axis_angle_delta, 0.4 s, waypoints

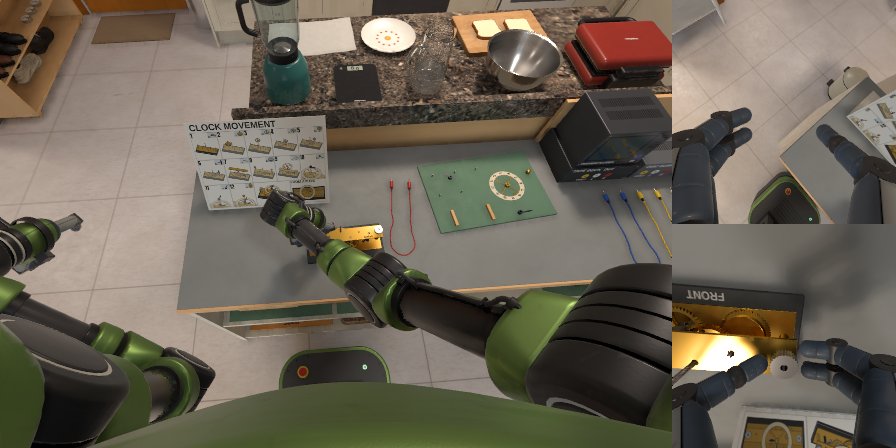R 502 41 70, -1 0 -100, -22 98 1, 29, tips 0 -24 129, 12 22 130, -12 23 130. L 388 536 395, 39 38 -84, 70 -71 0, 67, tips 0 43 145, 12 -41 147, -12 -41 147. Base. Camera 96 -2 983, 44 -3 -90, -7 -100 0

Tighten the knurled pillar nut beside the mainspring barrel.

right position: -0.1 -0.2 0.0; rotation: 0.00 -0.01 1.00 46.0; gripper: 2.9; thumb: 0.0 0.0 0.0; index: 0.0 0.0 0.0; middle: 0.0 0.0 0.0
left position: 0.0 0.0 0.0; rotation: 1.00 -0.06 0.03 0.1; gripper: 6.6; thumb: 0.0 0.0 0.0; index: 0.0 0.0 0.0; middle: 0.0 0.0 0.0
base: 0.0 0.0 0.0
